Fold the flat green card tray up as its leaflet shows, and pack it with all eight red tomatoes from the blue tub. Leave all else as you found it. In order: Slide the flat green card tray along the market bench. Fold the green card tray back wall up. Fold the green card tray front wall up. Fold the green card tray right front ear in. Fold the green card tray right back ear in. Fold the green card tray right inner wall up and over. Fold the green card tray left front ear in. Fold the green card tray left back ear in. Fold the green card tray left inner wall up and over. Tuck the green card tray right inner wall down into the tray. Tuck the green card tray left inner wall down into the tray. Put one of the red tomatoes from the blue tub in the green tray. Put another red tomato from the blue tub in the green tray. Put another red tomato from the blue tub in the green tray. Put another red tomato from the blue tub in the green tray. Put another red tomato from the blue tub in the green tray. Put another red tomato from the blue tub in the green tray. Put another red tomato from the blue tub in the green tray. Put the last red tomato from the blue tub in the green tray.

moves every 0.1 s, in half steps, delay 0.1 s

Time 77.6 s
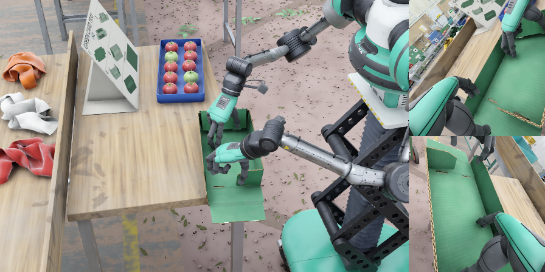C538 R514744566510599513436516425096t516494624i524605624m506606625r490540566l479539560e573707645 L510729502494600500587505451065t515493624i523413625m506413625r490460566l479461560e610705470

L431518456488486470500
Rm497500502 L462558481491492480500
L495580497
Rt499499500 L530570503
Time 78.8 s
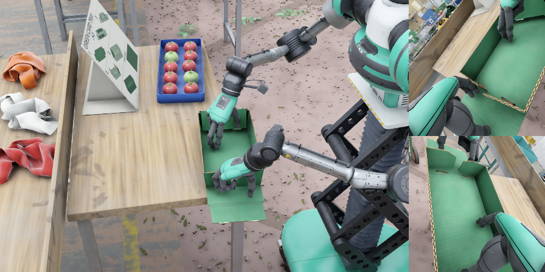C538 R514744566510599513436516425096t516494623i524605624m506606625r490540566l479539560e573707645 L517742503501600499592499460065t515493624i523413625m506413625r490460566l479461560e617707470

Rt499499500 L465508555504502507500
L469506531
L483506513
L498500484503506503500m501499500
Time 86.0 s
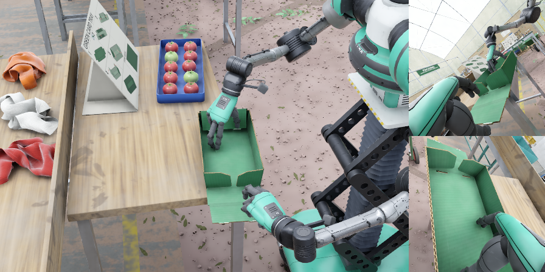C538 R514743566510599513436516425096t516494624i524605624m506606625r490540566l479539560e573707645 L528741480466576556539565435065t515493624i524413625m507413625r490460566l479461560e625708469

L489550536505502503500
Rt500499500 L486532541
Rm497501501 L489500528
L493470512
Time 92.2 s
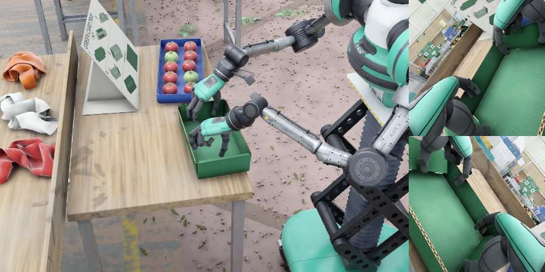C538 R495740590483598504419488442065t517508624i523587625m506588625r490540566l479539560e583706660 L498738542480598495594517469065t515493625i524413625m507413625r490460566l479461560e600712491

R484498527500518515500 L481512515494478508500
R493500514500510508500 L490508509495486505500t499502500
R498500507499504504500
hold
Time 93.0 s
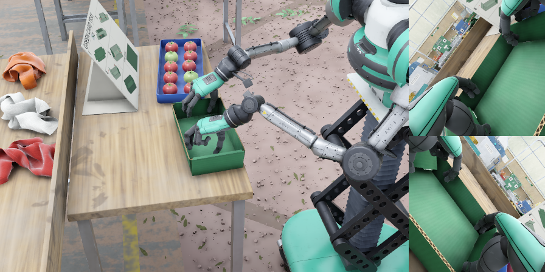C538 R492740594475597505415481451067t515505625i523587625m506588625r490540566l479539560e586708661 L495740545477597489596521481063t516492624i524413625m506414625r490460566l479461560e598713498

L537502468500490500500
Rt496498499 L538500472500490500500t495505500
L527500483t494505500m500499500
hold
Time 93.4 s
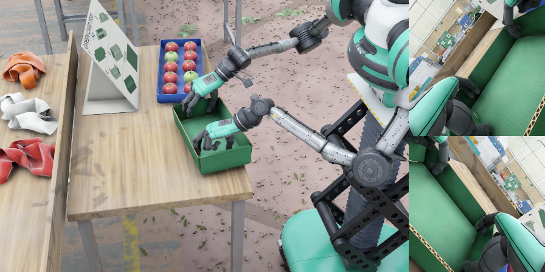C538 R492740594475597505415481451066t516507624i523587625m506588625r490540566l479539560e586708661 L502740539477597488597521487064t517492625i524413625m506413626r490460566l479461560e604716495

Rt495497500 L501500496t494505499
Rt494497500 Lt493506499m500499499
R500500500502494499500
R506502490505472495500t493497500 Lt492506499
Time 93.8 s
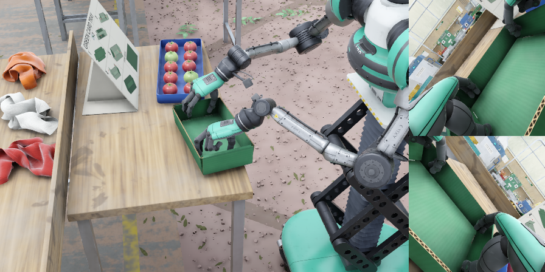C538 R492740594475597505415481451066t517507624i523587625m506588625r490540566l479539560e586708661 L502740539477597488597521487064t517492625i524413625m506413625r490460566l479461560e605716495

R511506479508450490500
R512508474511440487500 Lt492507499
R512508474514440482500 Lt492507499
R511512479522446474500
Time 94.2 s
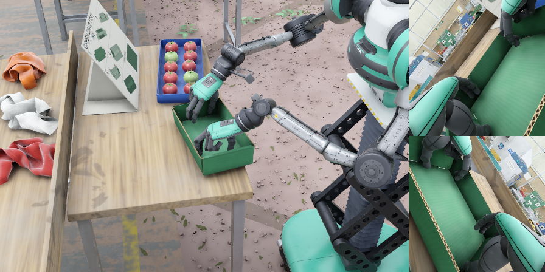C538 R494741590481598504434490425067t514506625i524587625m506588625r490540566l479539560e581703663 L502740539477597487597521487065t515493624i524413625m506413625r490460566l479461560e605716495

R508518483531458469500t496498499
R509522494528474474500 Lm500498501
R509524504520490482500t498497499 L501500498499500498500
R511524510512496489500 L510496499499494498500t495504499
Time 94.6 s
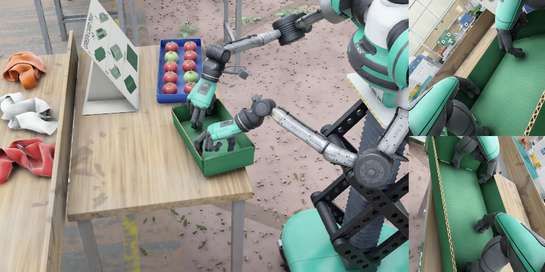C538 R496744587495598518455514412066t513507624i522588625m506588625r490540566l479539560e570698657 L502741539478597487597521488066t514495624i524413625m506413625r490460566l479461560e605716495

Ri502499501 L516492500499488498500
Rt499496499i502498501 L520490499499490498500
Ri502497501 L522492496499494498500
R504524509509500496500t500495500 L522492496499496498500
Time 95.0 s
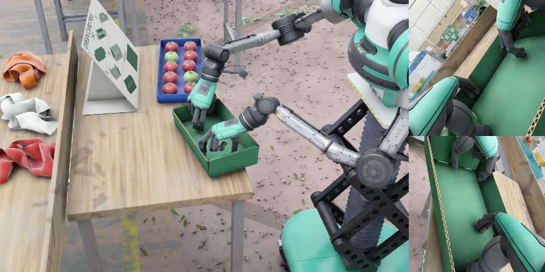C538 R497744588497598519456515412065t513508624i524588625m506588625r490540566l479539560e569697656 L506741539478597486598521494065t516493624i524413625m506412626r490460566l479461560e607717496

Ri500498501 L520492497m500499499
Rt500496500 L512492499t491506498
Ri499500501 L504494499m500500499
Rt500498500 Lm500501500
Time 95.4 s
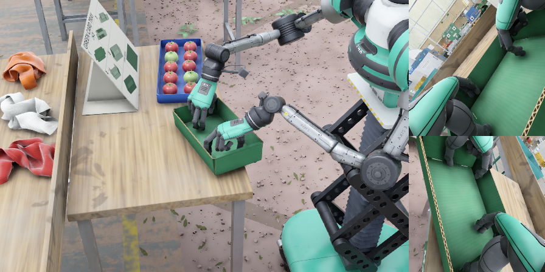C538 R497743587497598519456516412067t514505624i525585625m506588625r490540566l479539560e569697656 L509740539478597486598521496065t517492624i524413625m506411625r490460566l479461560e610718495

Ri498501501 Lt490507499
Rt500499500
R503528510509504496500i498502501 L493494498498506499500
R504528509509506496500t500499500i498502501 L484494494498512499500
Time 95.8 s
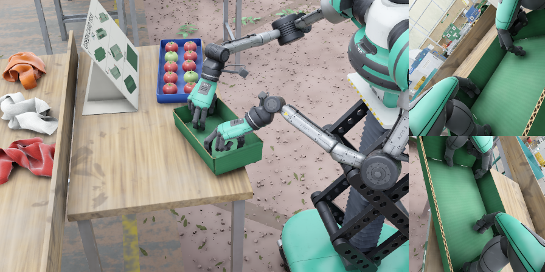C538 R497743587497598519456516412066t515505624i525585625m506588625r490540566l479539560e569697656 L509740539478597486598521496065t516493624i524413625m506412625r490460566l479461560e610718495

R504528509509510496500t499499500i497503501 L475494490499518498500
R506528509510514497500t499499500 L465494486499524496500t489504498
R506528509509516496500 L461494485498528499500
R508528508509516496500i500504500 L458494488498530499500t490501498
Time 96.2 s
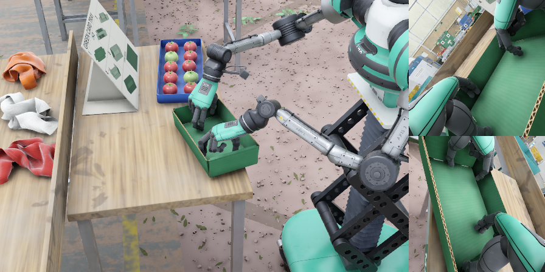C538 R498743587498598519449515415067t516507624i522590626m506588625r490540566l479539560e570698656 L504740537477597488596521484068t516496624i524413625m506412625r490460566l479461560e608716493

R508528508509514496500t499504500i501499500m500498500l500500499 L463492491499526498500t490500499
R508528508509510494500t500509500i501494500m500495500r500500497l500500497 L469492493500522500500t491499499
R507528511509506494500t500513499i501489500m500493499l501500497 L485492498502526499500t491498499
R507530513511502493500t499506500i501488501m500496500r500500497 L499492502508536500500t492498499
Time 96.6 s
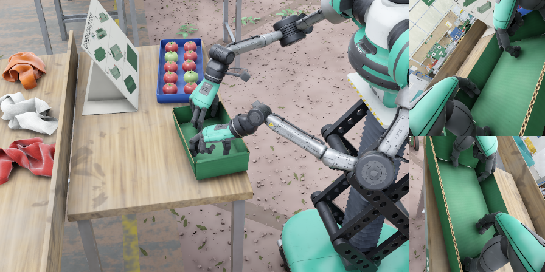C538 R498744587500598518442515420060t517515624i522596625m506584625r490540564l478539558e571699656 L498740536475597493592521468068t514495624i524413625m506412625r490460566l479461560e603713489

Rt498498500i501487501m501500500r500500497l501501498 L508492506512544499500t492497499
Rt498493500i501487501m500503500r500500497l500500498 L512492505512546499500
Rt498491500i501488501m500503500r500500497l500500498 L512490505512546499500
Rt498491500r500501498l500501498 L512490505512546497500
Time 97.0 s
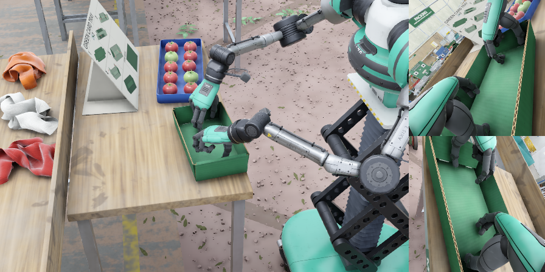C538 R498744587500598519441515420056t517518624i522596624m506583625r490540561l479540555e571699656 L500740538475597508580525445062t515490623i524413625m506412625r490460566l479461560e603709481

Ri501490501m500502500r500502500l500501500 L512490505512546497500
Rt498492500l500500501 L513490503512544497500t492505500
Rr500500502l500499502 L508490500508532498500t492507500
Rr500499502l500499502 L501492498504516499500t494508499
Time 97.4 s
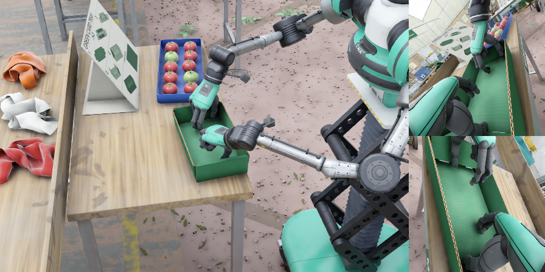C538 R498744587500598519441515421060t517516624i523596624m506586625r490541560l479540555e571699656 L503740541481596522561529426059t513486624i524413625m506412625r490460566l479461560e601705477

Rt498493500r500499502 L499492496t494510499
Rr499500502l501500502 Lt495510499
Lt498509499
Lt500507499
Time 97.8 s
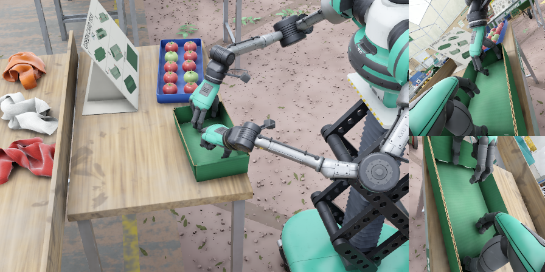C538 R498744587500598519441516421062t518514624i523595624m506586625r490540563l479539557e571699656 L503739540482595524558530424064t509492624i524413625m506412625r490460566l479461560e600704476

Rt497495500r500500501 L502496499499498498500t501506500
L504492499498494499500t502505500
Rt497496500 L508488498498492499500t503504500
L508490498495488497500t503503500
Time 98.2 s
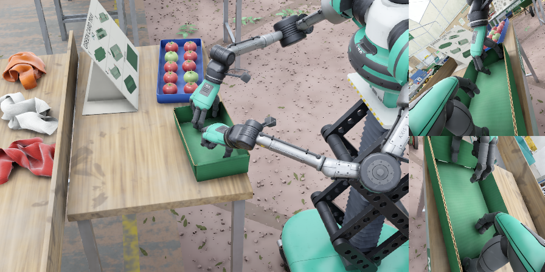C538 R499744587500598519441516421062t518511625i523591624m506586625r490541564l479539558e571699656 L504737540482596522560529426067t511495624i524413625m506412625r490460566l479461560e601704476

L501498496489478499500t503502500
R504524509 L494506493482468501500
R503516503501494498500 L492510492478462502500t502502500
R501508496497488503500 L491508490480458501500
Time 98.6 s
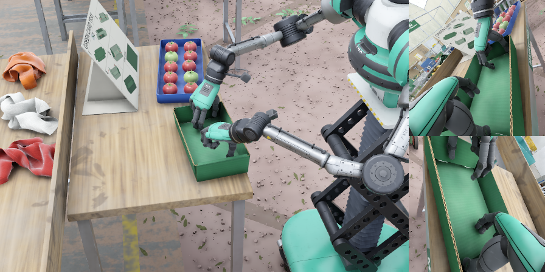C538 R499744587500598519442516420062t518511625i523591624m506586625r490541564l479539558e571699656 L504737539480597510573522435066t515494624i524413625m506412625r490460566l479461560e602704475

R499500488492486508500i501496501m500501501l500500501 L490506486484456502500
R498490484487488512500 L490502486490454503500
R494482493479508522500 L492500484493454504500
R491482506473532532500t498497500i500501500r500500502l500500501 L493502481495454503500
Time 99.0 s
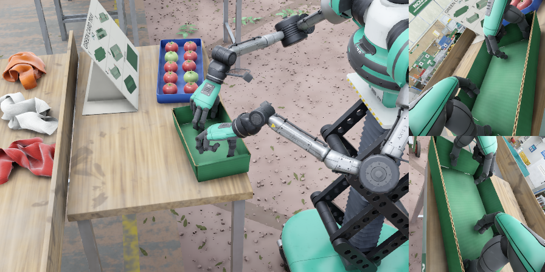C538 R498743584491599510446504416062t517509625i524586625m506587626r490541564l479539559e573699658 L502738536479597494590517459066t517494624i524413625m506412625r490460566l479461560e603708480

R488488516476550529500t498496499 L494502483497454505500t498502500
R485492514485556521500t497496499 L492502486497458505500t497502500
R490494509493538512500t497496499 L493502489497474503500t496501500
R497498503499516504500t497496500 L496502493498490501500
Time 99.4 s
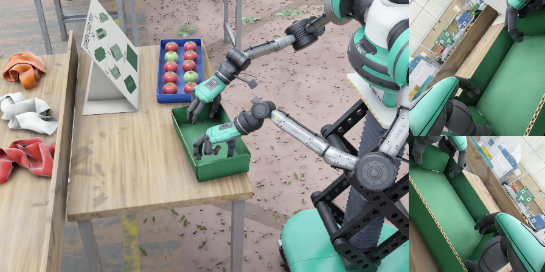C538 R495741586475597502422482440065t516507624i524587625m506587626r490540566l478539560e583705661 L501739532479597486597519488067t517495624i524413625m506412625r490460566l479461560e604712487

R498500501
Lt496500499
Rt497498500
Rt497499500 Lt496499499
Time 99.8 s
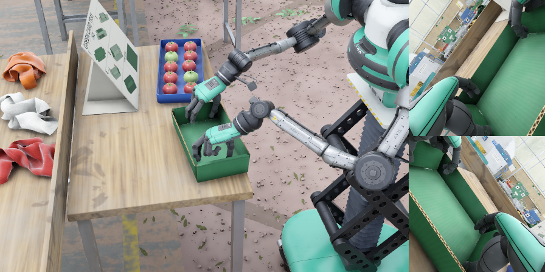C538 R494741587475597503421481442067t516505624i524587625m506587626r490540566l478539560e584706660 L501739531480597485598519490066t516494624i524413625m506412625r490460566l479461560e603713488

R501502498505502505500 L503502495492492502500t496500500
R501504496511510512500t497499500 L505506486485480504500
R498504507514514513500t497499500 L507510480480478503500t497500500
R491504523515512509500 L505510472482484501500
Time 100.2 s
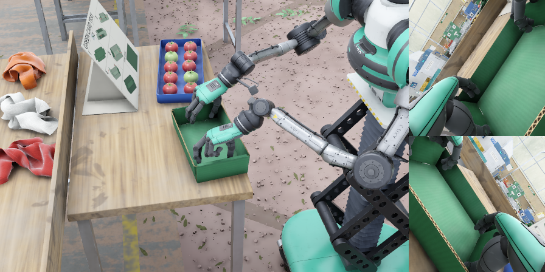C538 R494741586470595509419480445067t514506624i524587625m506587626r490540566l478539560e584708659 L502740529480595476598520497065t514493624i524413625m506412625r490460566l479461560e603713490

R486506533514510505500 L502508468485488498500t498501500
R483508538516508504500 L501510465486490495500t494503500
R484510535513508503500t488496499 L502512467488494495500t489504500
R486510533511506503500t485493499 L500512469489496497500t485506500
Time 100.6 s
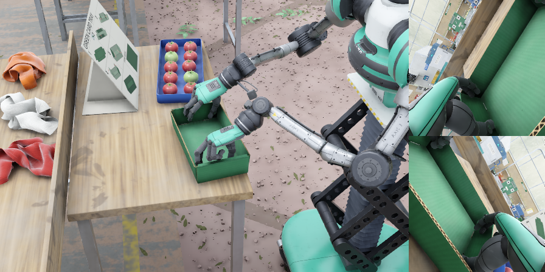C538 R492741591468593519416481449061t527511625i524587625m507587626r490540566l478539560e585709657 L503740524484593466598519504061t527489624i524413625m506412625r490460566l479461560e602713492

R487508530t484492499 L502510475491498498500t484508500
Rt482490500m498499500 Lt480508500m499501500
R493506514501496498500t475489499m497498500 L499508488502506499500t478510499m498501500
R503504495492490492500t473488498 L497504505512512499500t475511499m497502500e510496481
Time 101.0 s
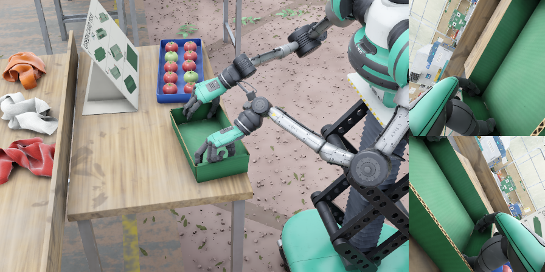C538 R492741592467592521415481450061t528512624i524587625m509589625r490540566l478539560e585709657 L503740524485592464598518506060t529488624i524413625m508412625r490460566l479461560e602713492

R505508488489490488500t474487498m496497500 L499508511514512496500t473511498
R505514497496494486500t474488496m499499499 L503514503508508492500t473508497
R505522505506498482500t474489496m501500500 L505520497504504484500t475505496m500499500
R504532509509500479500t474489495m501501500 L506524490503500481500
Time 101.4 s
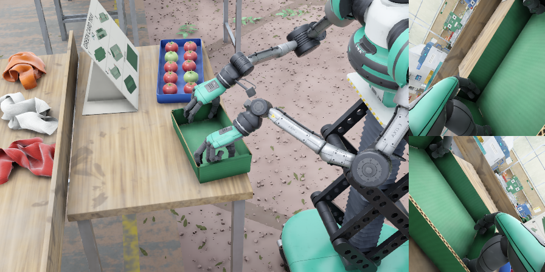C538 R493742589474596514416484448063t520509625i524587625m505586625r490541564l478539560e584708657 L503742527487595473599514502065t515494624i524413625m505414625r490460565l479461560e602713491

R503538512509500479500t473489495r500499502 L503526487502500483500m501499500
R504542514508498481500t473489495 L502524485501500487500
Rt474489495 L502524483499502490500t484508497
Rr500500502 Lt486508497r499501503
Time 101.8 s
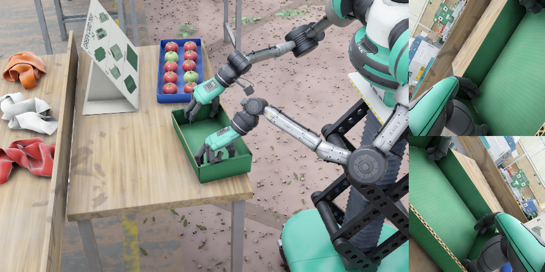C538 R494742589480597516414491449064t518508625i524587625m506587625r490540566l478539560e581708655 L504744528496597475600505504062t511490624i524413625m506413625r490459564l479461560e600712493

L499516482499502498500t487509497
Rt475488494
R502542516507496486500r499500502 Lt487510497
R503542512t475489494 L499508490t488509497
R502538508505496488500 L500500500t489509498l501500501
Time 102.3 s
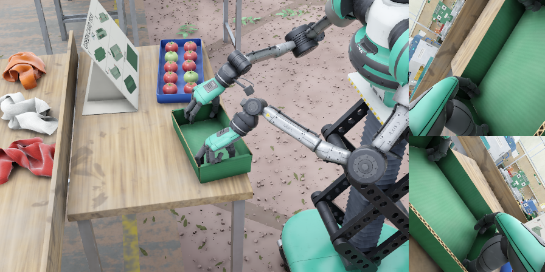C538 R494742589480597516414491449064t518508624i524587625m506587625r491540566l479539560e581708655 L504744528497597475600504504062t512491623i524413625m506413625r490460565l478461559e599712494

R503538505503494489500t476490494 L501494504500500508500r500500502
Rt478490494 L502488499498498525500t491507498
R504536507t481491494 L502484493496498534500t492504498
Rt484492495 L504482491497500536500t493502498r500499499
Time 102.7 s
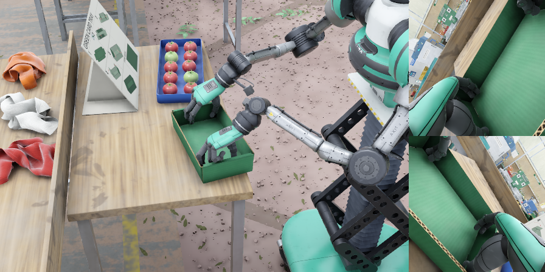C538 R494742588480597515414490449066t516506624i524587625m506587625r491540566l479539560e582708655 L505743528490596474599512505067t511495623i524413625m506413625r490460567l479461560e602714493

Rr499500502 L501490481498496525500t494500499l500500499
Rt488491497 L498498468500490508500t493499499
Rt486492497 L495504466499490498500t492499499
Rt489491497 L493506475
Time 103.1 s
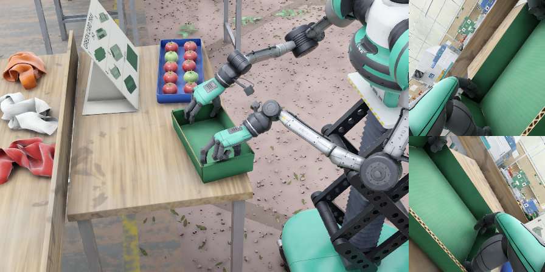C538 R494742588480597515414491449067t516505623i524587625m506587625r490540566l479539560e581708655 L505740526474592472595529510068t518496623i524413625m506413625r490460566l479461560e608716491

Rt494490498r499500502 L494508485498502494500t485498499
Rt492490498 L492508494502504491500t484497499
Rt492491498r499500502 L493510496503504487500t483497499e488492493
Rt496491498 L494516493504504484500t483497499
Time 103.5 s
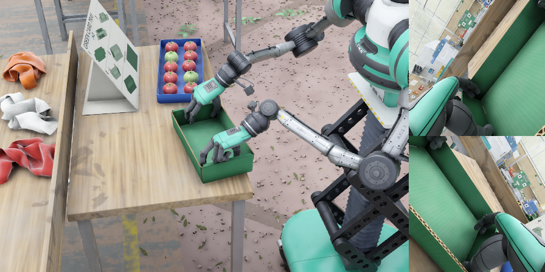C538 R494742588480597516415491448067t518505622i524587625m506587625r490540566l479539560e581708655 L505741525479594473596526513066t519494623i524413625m506413625r490460566l479461559e607715491

Rt492492498 L498520492501504481500
L500526492501504479500t483497498
L500530492501504481500
L500534492502502483500t482500498
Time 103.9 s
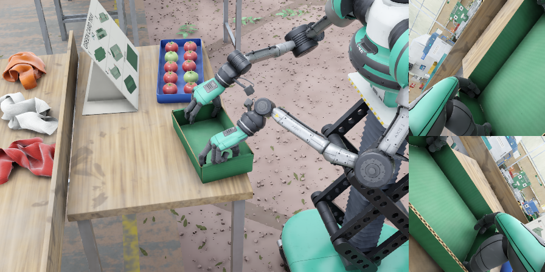C538 R494742589480597516415491448068t519504622i524587625m506587625r490540566l478539560e581708655 L506741525488596475598516513062t518490623i524413625m506413625r490459564l479461559e604714492

Lt482501498r500501502
Rt491492498 Lt481502498r500501502
Lr500501502
Lt481503498
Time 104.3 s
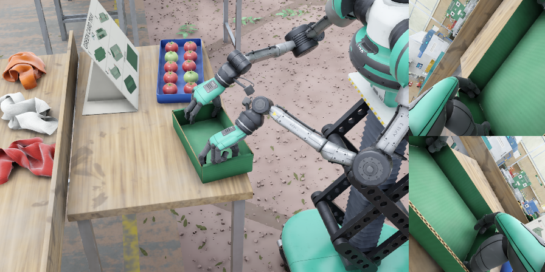C538 R494742589481597516415492448068t519504622i524587625m506587625r490540566l478539560e581708655 L506741526491596475598513514060t517489623i524413625m506413625r490460565l479461559e602714493

Rr500500501 Lr500500503
R502530506502498493500 L500530492500504494500t480504498
R502520506500498500500 L502520493498504499500m500499501
R501510504500496506500 L503510495495504503500t480505498
R499500504499496511500 L503500497492502508500t480506498
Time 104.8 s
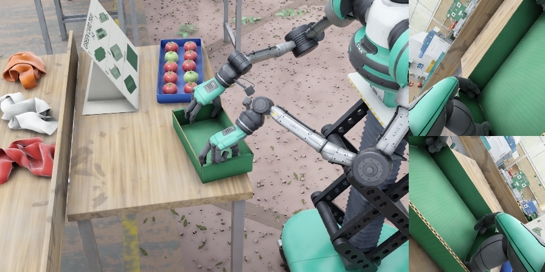C538 R494742588479597516415490448069t519504622i524587625m506587625r490540566l478539560e581708655 L506741526490596475598514514061t516489624i524413625m506413626r490460566l479461559e603714493

R497496513501500510500 L497496503494504508500
R494496526500504506500 L482498511495510505500t481506497m500500499
R490500540501508504500r500500499 L468498521496514501500t483505497
R486502549501512502500t490495498 L458500529498518499500t485505497
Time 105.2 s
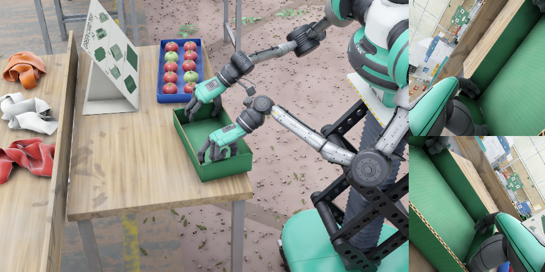C538 R493741590475596515414485451072t522500622i524587625m506587625r490540567l478539560e584708657 L503741528484595472597519511063t512492624i524413625m506414625r490460568l479461559e603714494

R485502553502512501500e504488522 L453502535499518498500t486505497r500500499
R485502553502512499500 L453502535498518501500
R487502547502510499500 L459500531498516501500t489505498m500497500
R490502542502510501500t489497499 L463500526500516500500r500500499
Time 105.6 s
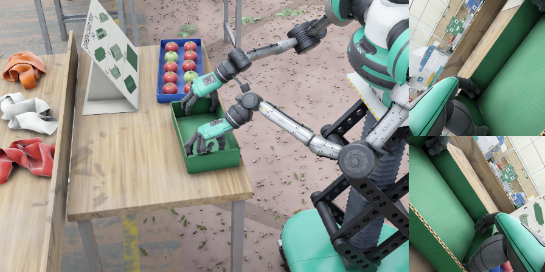C538 R491741599476596518410485460073t523499622i524587625m506587625r490540566l478539560e585707660 L494741537482595473598519501064t510493624i524413625m506415625r490460567l479461559e596712499

R493502531502506501500 L475500515500512500500t491504498m500496500
R496502517 L488500503t492504498
Lt493504499m500496501
Lt493504499m500496501
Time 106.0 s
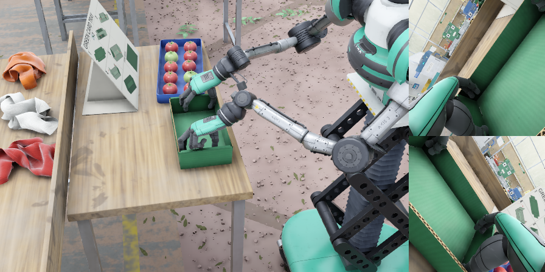C538 R490741603477595519408485465073t522499622i524587625m506587625r490540566l478539560e585707661 L490741540480595475598519495064t511493623i524413625m507414625r490460566l479461559e592710502

Lt494504499
R501502496498492501500 L501498504502508499500t494504499
R502500475494482500500 L505496517506518498500t494504499m499496500
R504498458488476501500t492499498 L508496529510524497500t495504500
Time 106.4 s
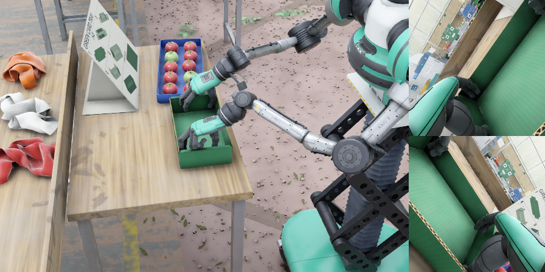C538 R490741602476596517409484462074t517498622i524587625m506587625r490540566l478539560e585707661 L490741541480595476598519492064t511493624i524413625m506413626r490460566l479461559e593710501

R503496450485476500500t494500499 L509496535512526497500t499502500m500499500
R503492462489480499500t501507503 L505490528512522497500t506499501m500502499
R501484479493486496500t504509504 L502484516507514496500t507498501m500503499
R502466491496488491500 L500466508506512492500t506498501m500502500e482484488
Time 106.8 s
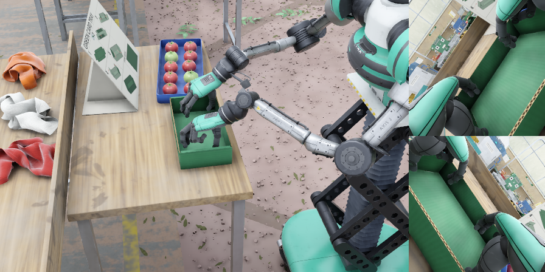C538 R490740594475597506415482450072t511501622i524587625m506587625r490540566l478539560e584706661 L491739547479597487596518478068t511495624i524413625m506411625r490460566l479461559e593710499

R500444494496484485500 L500446506507516486500e472474487
R500428492497480482500 L498428507508520483500e465466491
R500424492497480480500 L498424509510520481500e459460492
R513442517498480484500 L510442522508522483500e465460484
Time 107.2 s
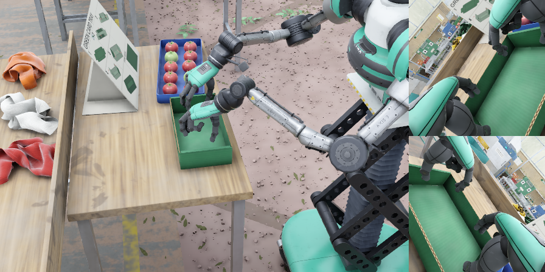C538 R491728592485599502420489441066t515507624i524587625m506587625r490540566l478539560e578701662 L491727549487599494594511468066t515494624i524413625m506413625r490460566l479461559e588705497

R532472560497480490500 L529474542504522491500e483478490
R547494595499480498500 L548496566499522498500e499500504
R555502616502480499500 L558502582498524501500
R558504621502478499500 L561502585498528501500
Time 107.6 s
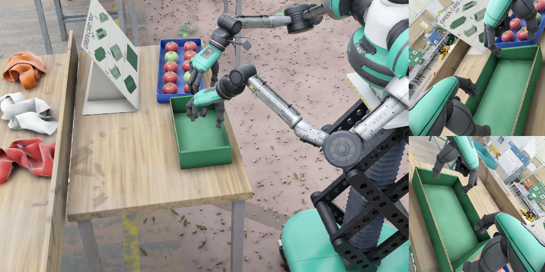C538 R497723605491600500429493430066t515507624i524587625m506587625r490540566l478539560e581694671 L498722559491600497588506454066t515493624i524413625m506413625r490460566l479461559e584701496

R558502621502478499500 L561502583498528499500
R553502610502480499500 L555504575499524498500
R545500594502482499500e557408553 L548502564499522498500
R538502581501484498500e551456528 L541502555499520498500
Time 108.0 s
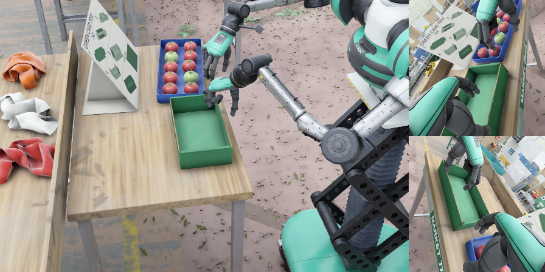C538 R509723629490600499440493420066t515507624i524587625m506587625r490540566l478539560e598679689 L510723576491600497578505438066t515493624i524413625m506413625r490460566l479461559e584703501

R537502577501484498500e555520504 L538500552500518500500
R537504579501486498500 L535502549500516500500
R528502561502490499500 L526500535500512500500
R514502529
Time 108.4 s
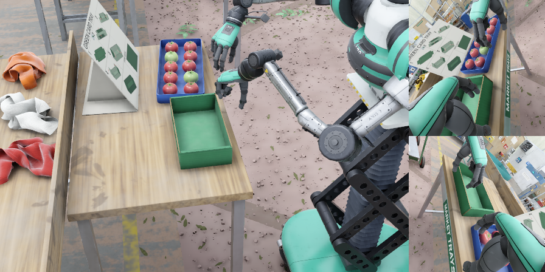C538 R516723645491600498449494414066t515507624i524587625m506587625r490540566l478539560e609678692 L518723587491600498570505428066t515493624i524413625m506413625r490460566l479461559e584704505

L501500502
hold
hold
hold
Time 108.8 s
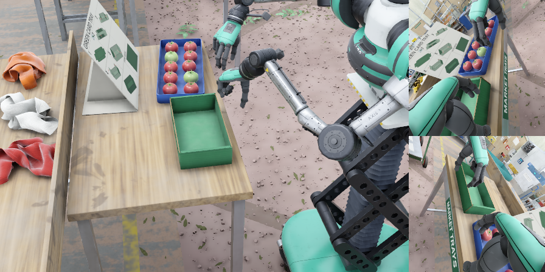C538 R517723647491600499450494414066t515507624i524587625m506587625r490540566l478539560e611679692 L518723588491600498569505428066t515493624i524413625m506413625r490460566l479461559e584704506

L502498499
L504496499
L504496499
hold
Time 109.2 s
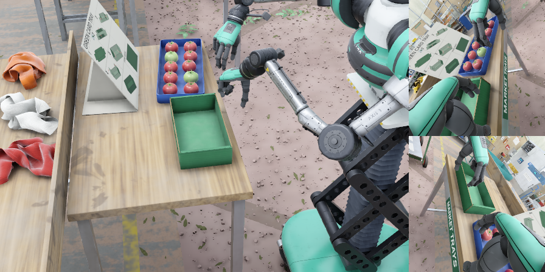C538 R517723647491600499449494414066t515507624i524587625m506587625r490540566l478539560e611679692 L519723588491600498569505428066t515493624i524413625m506413625r490460566l479461559e584704505

L502500499
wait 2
B502496500
B507487500
B513475500
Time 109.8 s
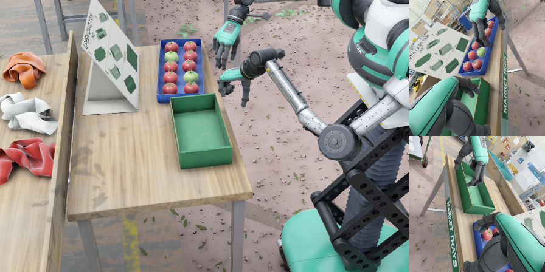C538 R517723647491600499449494414066t515507624i524587625m506587625r490540566l478539560e611679692 L519723588491600498569505428066t515493624i524413625m506413625r490460566l479461559e584704506

B520464500
B525455500
B529448500
B531444500
